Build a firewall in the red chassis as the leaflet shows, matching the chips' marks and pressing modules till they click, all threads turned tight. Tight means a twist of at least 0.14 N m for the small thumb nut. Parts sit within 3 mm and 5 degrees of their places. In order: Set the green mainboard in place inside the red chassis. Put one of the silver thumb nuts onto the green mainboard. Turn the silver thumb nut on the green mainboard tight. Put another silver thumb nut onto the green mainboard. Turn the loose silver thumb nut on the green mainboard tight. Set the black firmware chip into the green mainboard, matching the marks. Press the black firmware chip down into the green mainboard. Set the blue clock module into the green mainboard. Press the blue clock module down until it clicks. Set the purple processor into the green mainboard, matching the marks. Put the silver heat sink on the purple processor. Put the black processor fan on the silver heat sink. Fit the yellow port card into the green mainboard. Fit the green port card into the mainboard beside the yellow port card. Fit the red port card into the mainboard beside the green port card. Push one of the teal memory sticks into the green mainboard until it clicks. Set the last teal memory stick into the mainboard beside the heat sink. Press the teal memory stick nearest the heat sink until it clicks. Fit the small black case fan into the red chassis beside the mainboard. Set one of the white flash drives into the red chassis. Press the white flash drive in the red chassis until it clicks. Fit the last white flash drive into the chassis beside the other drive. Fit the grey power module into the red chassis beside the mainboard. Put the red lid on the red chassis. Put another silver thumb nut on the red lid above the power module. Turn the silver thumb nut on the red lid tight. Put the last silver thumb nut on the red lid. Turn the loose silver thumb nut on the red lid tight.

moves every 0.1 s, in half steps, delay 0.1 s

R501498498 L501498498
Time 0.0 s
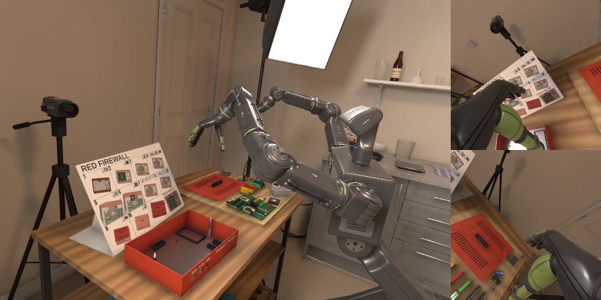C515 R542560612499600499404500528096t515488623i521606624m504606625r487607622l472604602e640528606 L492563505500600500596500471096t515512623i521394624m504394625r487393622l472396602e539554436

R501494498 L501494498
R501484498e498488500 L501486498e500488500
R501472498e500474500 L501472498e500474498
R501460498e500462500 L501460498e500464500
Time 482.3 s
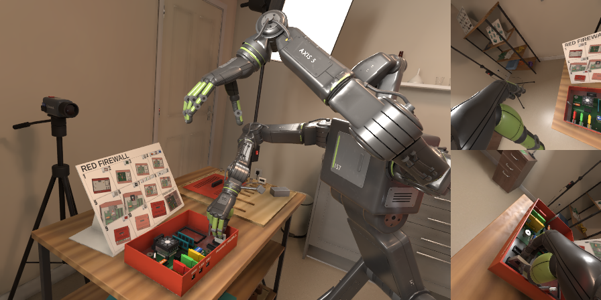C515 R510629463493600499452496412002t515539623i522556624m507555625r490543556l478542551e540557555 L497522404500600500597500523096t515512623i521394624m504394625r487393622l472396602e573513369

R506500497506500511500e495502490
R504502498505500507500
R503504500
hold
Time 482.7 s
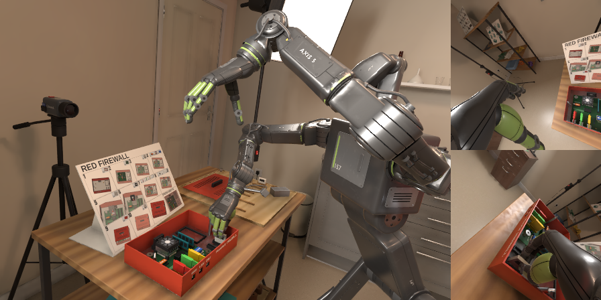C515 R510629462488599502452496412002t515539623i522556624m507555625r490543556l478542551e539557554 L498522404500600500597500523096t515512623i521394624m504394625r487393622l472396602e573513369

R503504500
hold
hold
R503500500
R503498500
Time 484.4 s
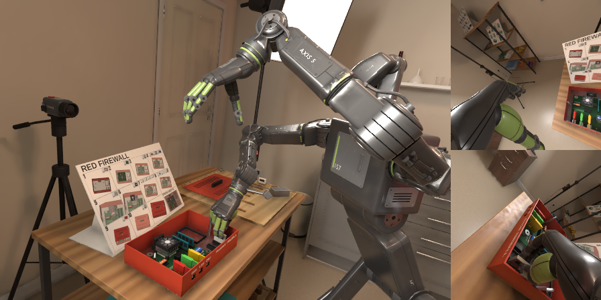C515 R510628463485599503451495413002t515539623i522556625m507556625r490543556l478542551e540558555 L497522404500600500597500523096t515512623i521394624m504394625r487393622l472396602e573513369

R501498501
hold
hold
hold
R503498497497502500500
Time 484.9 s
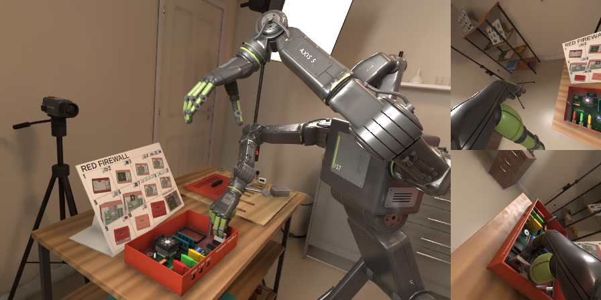C515 R510628463486599502451495413002t515539623i522556625m507556625r490543556l478542551e540557555 L497522404500600500597500523096t515512623i521394624m504394625r487393622l472396602e573513369

hold
R503498497497500500500
R501498499
R501502501
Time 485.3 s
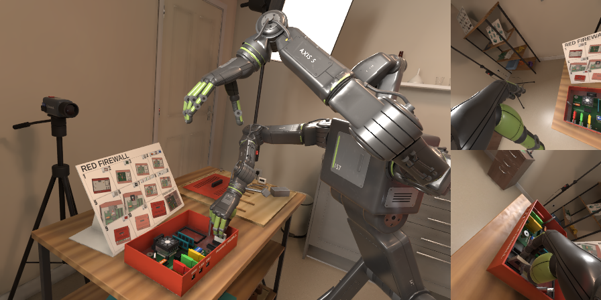C515 R511628462486599500451493413002t515539623i522556625m507556625r490543556l478542551e540558555 L497522404500600500597500523096t515512623i521394624m504394625r487393622l472396602e573513369

R503502500
R503502500
hold
R503500500
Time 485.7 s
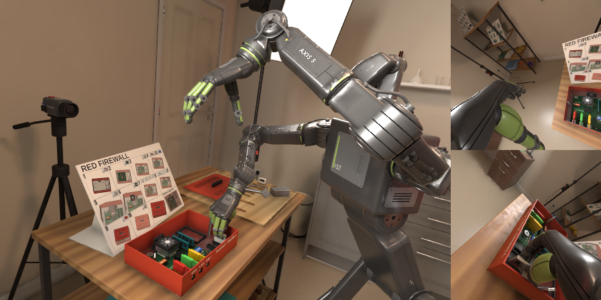C515 R510629462486599500451493413002t515539623i522556625m507556625r490543556l478542551e541558556 L497522404500600500597500523096t515512623i521394624m504394625r487393622l472396602e573513369

hold
hold
R501506499
R503510500
R503514500
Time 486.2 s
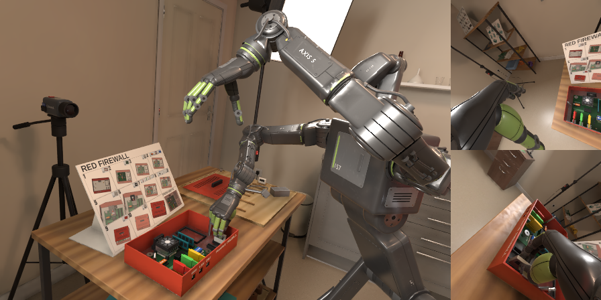C515 R510629462486599500451493413002t515539623i522556624m507556625r490543556l478542551e541559555 L497522404500600500597500523096t515512623i521394624m504394625r487393622l472396602e573513369

R503518500
R503520500
R504522501
R503524503
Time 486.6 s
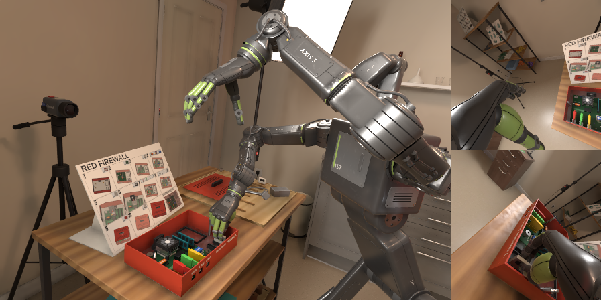C515 R510630462486599500451493413002t514540623i522556625m507556625r490543556l478542551e541560555 L498522404500600500597500523096t515512623i521394624m504394625r487393622l472396602e573513369

Rt504532483i497482492m498482490
R504520504t506534482
R504518504
R503512506
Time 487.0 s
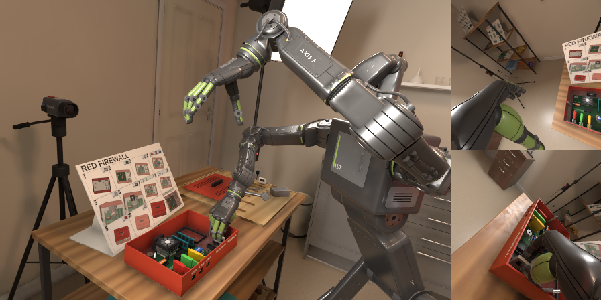C515 R511631462486599500451493413001t512540623i517556624m504556625r490543556l478542551e540560554 L498522404500600500597500523096t515512623i521394624m504394625r487393622l472396602e573513369

R502506507
R500502506
R500500506
R500498506
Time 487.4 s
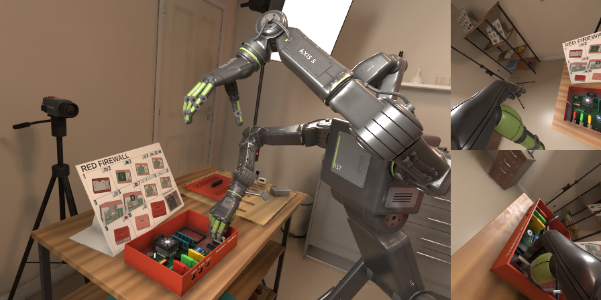C515 R511631462487599500451494413001t512540623i516557624m503556625r490543556l478542551e540560555 L497522404500600500597500523096t515512623i521394624m504394625r487393622l472396602e573513369

hold
hold
hold
R500496503
hold
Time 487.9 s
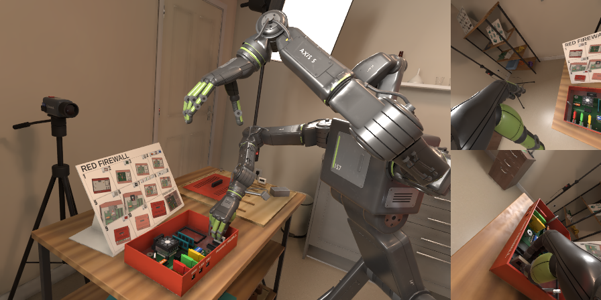C515 R511631462487599500451494413001t512540623i517557625m503556626r490543556l478542551e541560555 L497522404500600500597500523096t515512623i521394624m504394625r487393622l472396602e573513369

R500494503
hold
hold
Rt503518493i503490496m501490495
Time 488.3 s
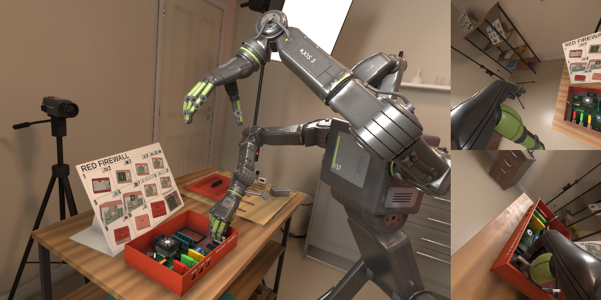C515 R511631462487599500451494413002t512540623i517557625m503556626r490543556l478542551e541560555 L497522404500600500597500523096t515512623i521394624m504394625r487393622l472396602e573513369

Rt499500500i500499500m500499500
Rt500498500i499502500m500502500
Rt500497500i498504500m500504500
hold
Rt500496500
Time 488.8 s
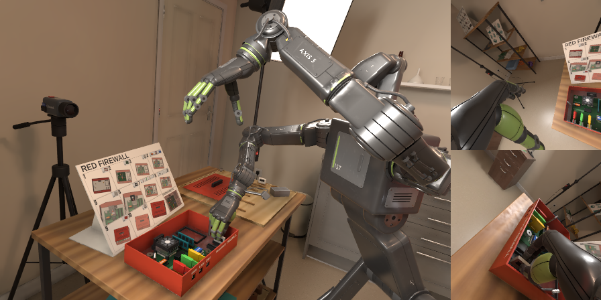C515 R511630462487599501451494413007t512538623i516560625m503560626r490543556l478542551e540560555 L497522404500600500597500523096t515512623i521394624m504394625r487393622l472396602e573513369

Rt500495500i501498500r500499501l500499501
Rt500494500
R503486506
R505468507t500494500
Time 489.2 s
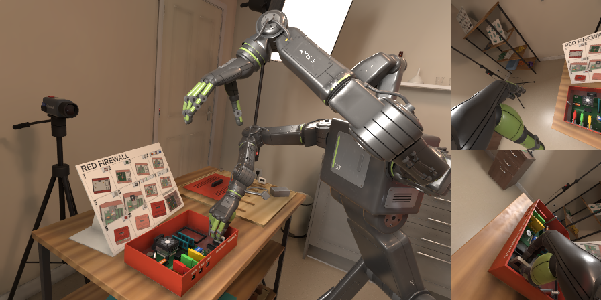C515 R510629462487599501451494413009t513536623i517559625m503561626r490542557l478541552e540559555 L497522404500600500597500523096t515512623i521394624m504394625r487393622l472396602e573513369

R503448506t500494501e498466509
R500432503
R500442500t501499501i502501501m501500500r500500502l501500502
R501472499t502501501i503502501m502501500r500497503l501499504
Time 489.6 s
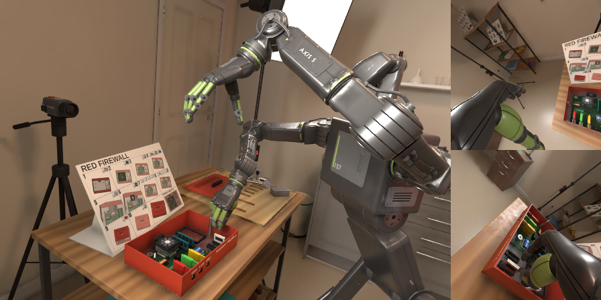C515 R511618463486599500451493413014t513531624i518559625m503561626r490542557l478541552e540552557 L498522405500600500597500523096t515512623i521394624m504394625r487393622l472396602e573513369

Ri504502500r500499506l501499503
Rm502500499r500499504l501498503
Ri503501500r500500503l501499503
R500508497497500497500r500500502
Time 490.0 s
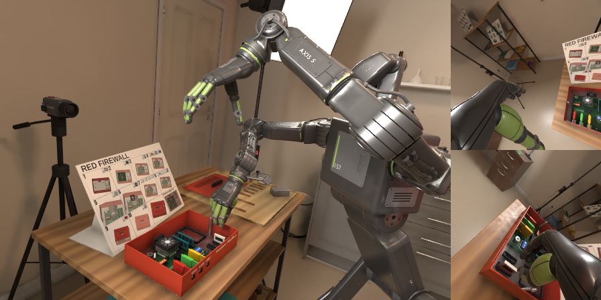C515 R511617462486599500451493413014t514532624i522561625m506561625r490540563l479539557e540552557 L497522404500600500597500523096t515512623i521394624m504394625r487393622l472396602e573513369

R494524489493500493500r500500502
R491536483488500489500i501500500r500500502l500500502
R491538483487500491500r500500502
R492528488490500493500
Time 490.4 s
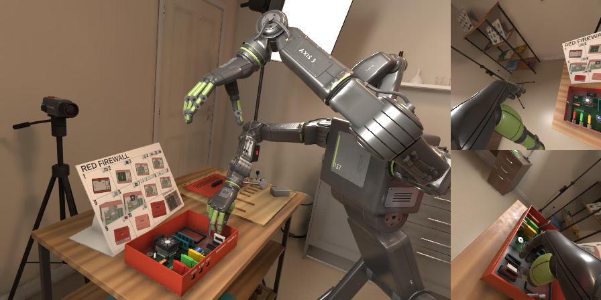C515 R509624459493599493450490414014t514532624i524561626m506561625r490540565l479538559e540556555 L497522404500600500597500523096t515512623i521394624m504394625r487393622l472396602e573513369

R500516494
R503510500
R503508500
R503508503t501500500
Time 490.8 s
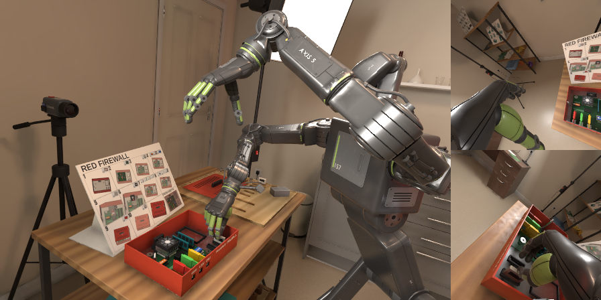C515 R508626458494599490450489414013t514533624i524561626m506561625r490540566l479539559e540558554 L498522404500600500597500523096t515512623i521394624m504394625r487393622l472396602e573513369

R503510503
R504510504
R504508504t501498501
R504508504
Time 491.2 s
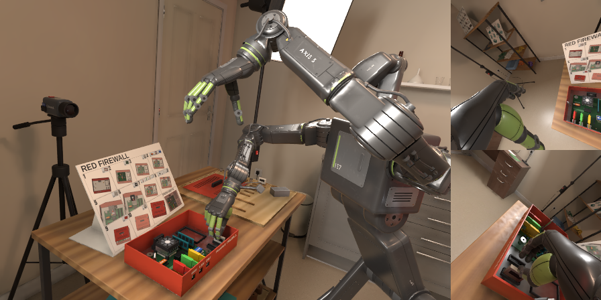C515 R508627459494599491450489414011t515535624i524561626m506561625r490540566l479539559e540558555 L497522404500600500597500523096t515512623i521394624m504394625r487393622l472396602e573513369

Rt501496501
hold
Rt501495502
Rt501494502
R504508504
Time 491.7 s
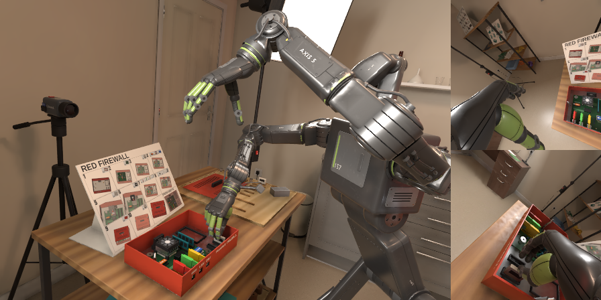C515 R508626459494599490450489414011t515535624i524561626m506561625r490540566l479539559e540558555 L498522404500600500597500523096t515512623i521394624m504394625r487393622l472396602e573513369

R506508505
R507510507t501493502
R507508507
R507508507
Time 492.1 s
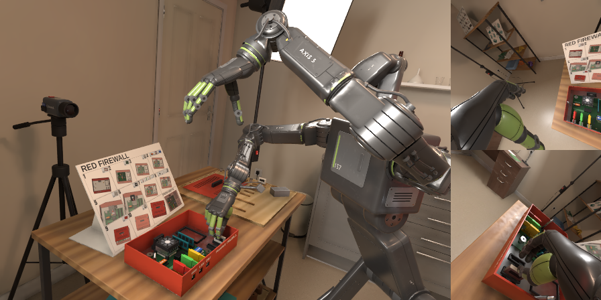C515 R509626459494599490450489414012t515534625i524561626m506561625r490540566l479539559e541558556 L498522404500600500597500523096t515512623i521394624m504394625r487393622l472396602e573513369

Rt502493501
hold
hold
R506512503t501493501
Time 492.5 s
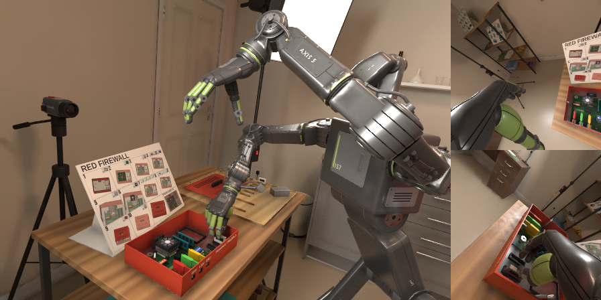C515 R509627460494599490450489414013t515533624i524561626m506561625r490540566l479539559e541558556 L497522404500600500597500523096t515512623i521394624m504394625r487393622l472396602e573513369

R506514505t501493501
R506516505
R506518505t501492502
R506518505
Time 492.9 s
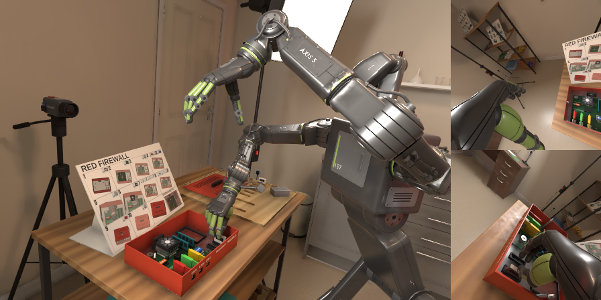C515 R509627460494599490450488414012t515534623i524561626m506561625r490540566l479539559e541558556 L498522404500600500597500523096t515512623i521394624m504394625r487393622l472396602e573513369

Rt501491503
R504514501
R501508499t501490503
R500506497t502490502
R503504497
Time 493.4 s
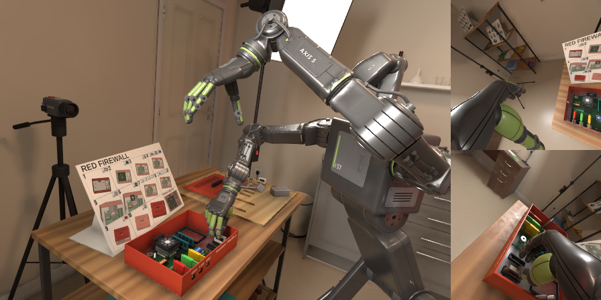C515 R509626459494599491450489414015t515531625i524561626m506561625r490540566l479539559e540557555 L497522404500600500597500523096t515512623i521394624m504394625r487393622l472396602e573513369

R503502497t501492501
R504500498t501494501
R503498500
R504492501t501497501e496486499
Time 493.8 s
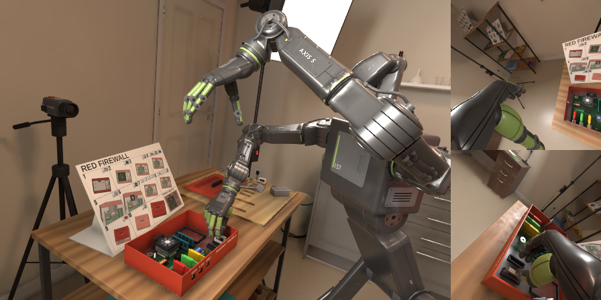C515 R508626459494599491450489414019t516527626i524561626m506561625r490540566l479539559e540557555 L497522404500600500597500523096t515512623i521394624m504394625r487393622l472396602e573513369

R504480501t500499500e496480502
R501466499t499506499e497480503
R501458499t499507498
R503454500
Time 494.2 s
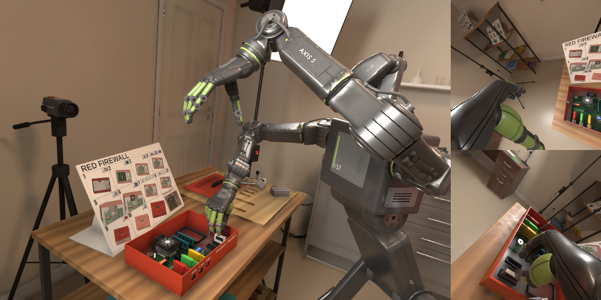C515 R509620459494599491450489414017t515529625i524561626m506561625r490540566l479539559e540553556 L497522404500600500597500523096t515512623i521394624m504394625r487393622l472396602e573513369

R503470500
Rt500501500
R503498500
hold
R501494501t500498500i500502500m500503500
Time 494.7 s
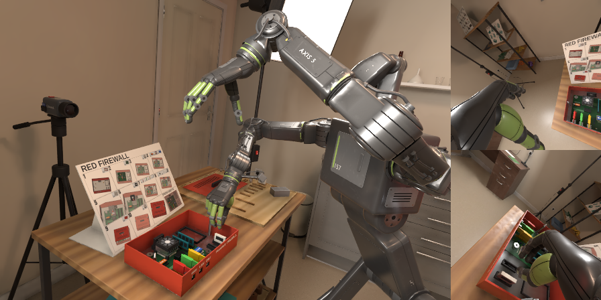C515 R509617459494599491450489414014t515532624i524561626m506561625r490540566l479539559e540551556 L497522404500600500597500523096t515512623i521394624m504394625r487393622l472396602e573513369

R503478511500504500500
R504462528500512500500
R504460555500526500500
R506470582501538499500
